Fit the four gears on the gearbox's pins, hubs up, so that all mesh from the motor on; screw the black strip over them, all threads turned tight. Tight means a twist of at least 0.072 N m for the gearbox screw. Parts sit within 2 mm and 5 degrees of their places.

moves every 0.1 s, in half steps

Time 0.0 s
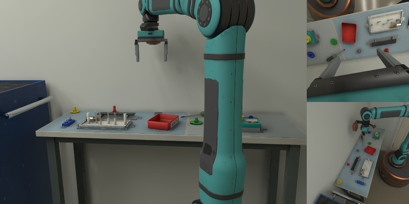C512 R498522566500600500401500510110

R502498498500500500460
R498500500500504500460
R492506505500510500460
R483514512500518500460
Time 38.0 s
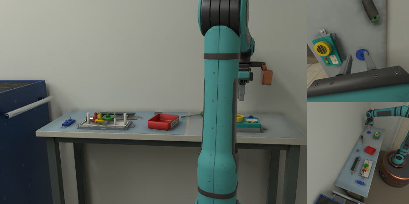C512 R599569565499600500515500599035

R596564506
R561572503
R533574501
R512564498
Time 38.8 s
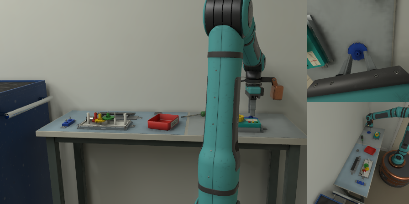C512 R610585566500600499515501599035

hold
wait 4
R496498499
hold
hold
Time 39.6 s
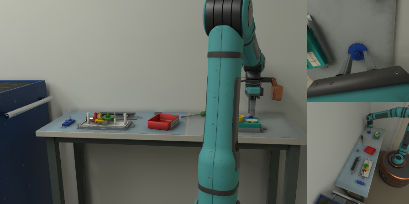C512 R609585566500600500515500599035

hold
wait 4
R498506498
R500514498
R500520498
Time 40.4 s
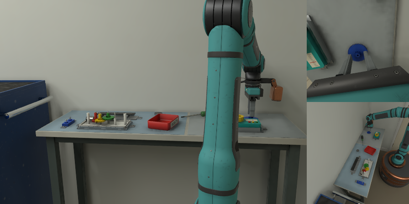C512 R609587566500600500515500599035

R500518498
hold
hold
hold
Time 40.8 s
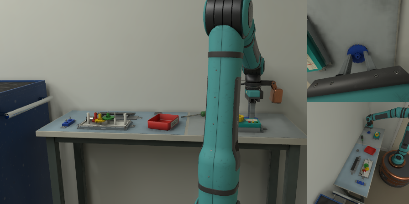C512 R609589566500600500515500599035

R498498498502500500465
hold
R500498498
R500498498
hold
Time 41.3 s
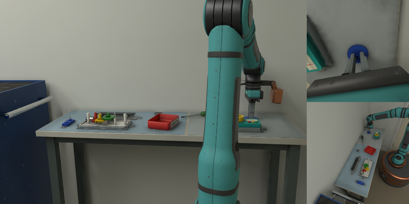C512 R609589566500600500515500599015

hold
R498482498
R498462498
R498428498
R493402497
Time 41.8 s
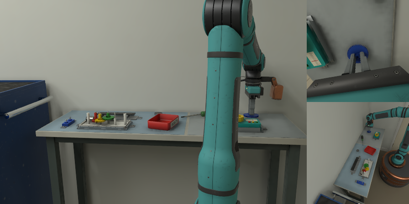C512 R609583566500600500515500599015

R475388496
R446390492
R411410489
R380432486
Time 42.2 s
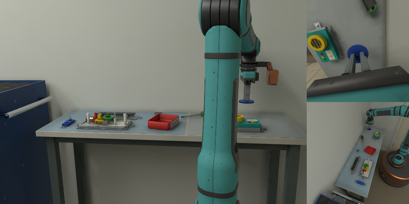C512 R601567565500600500515500599015

R360458483
R350476483500502500500
R347488481
R345494482
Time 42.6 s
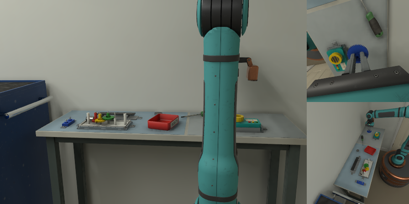C512 R578563563501600500516500599015

R345496482
R345498483
R345500483
R345500481
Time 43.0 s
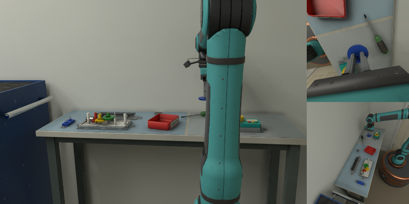C512 R554562560501600500516499599015

R345500481
R345500481
R345500481
R347500483
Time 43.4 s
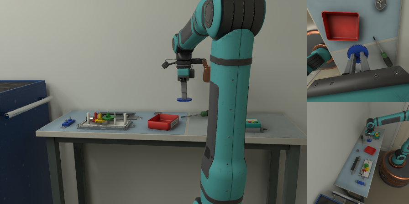C512 R529562558501600500516499599015

R347500483
R345498483
R345498481
R345500481498500502500
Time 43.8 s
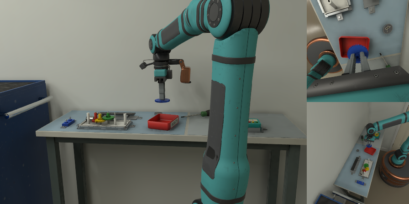C512 R505562555501600501516499599015

R345500481
R345500483
R345502483
R347506483
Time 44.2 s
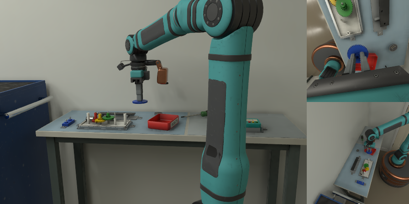C512 R481562553501600500516500599015

R355512484
R369520483
R394528487
R419536491
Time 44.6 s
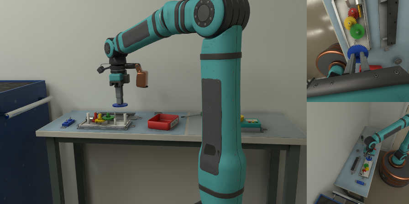C512 R461566550501600500516500599015

R450538494
R475532496
R491520497
hold
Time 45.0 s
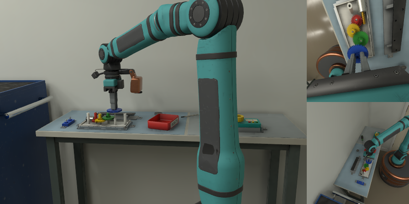C512 R456571550500600500516500599015

hold
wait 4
R504498497
hold
hold
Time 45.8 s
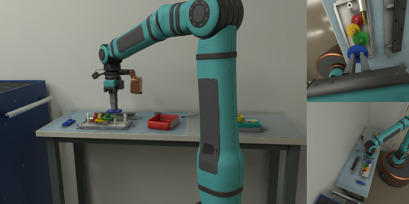C512 R456571550500600500516500599015

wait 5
R504498499
hold
R504502499
R502504498
R502508498
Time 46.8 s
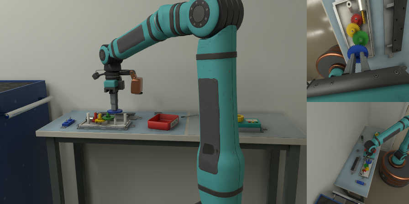C512 R457572550500600500516500599015

R502510498
R502510498
R502512498
R502512498
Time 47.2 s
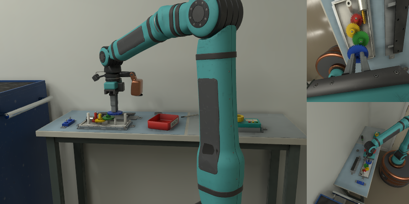C512 R457574550500600500516500599015

R502512498
R502510498
R502510498
R502510500
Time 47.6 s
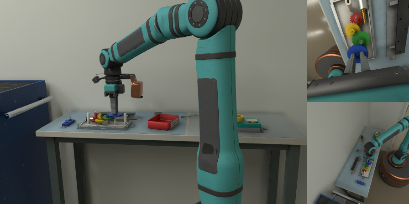C512 R457576550500600500516500599015

R502510500
R502510500
R502510498
R502510498
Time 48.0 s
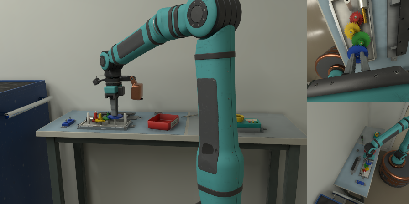C512 R457578550500600500516500599015

hold
hold
hold
R502498498500500500517
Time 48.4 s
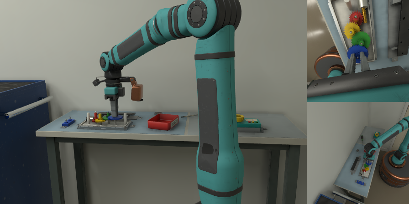C512 R457579550500600500516500599015

hold
hold
hold
R502496498
R500482502
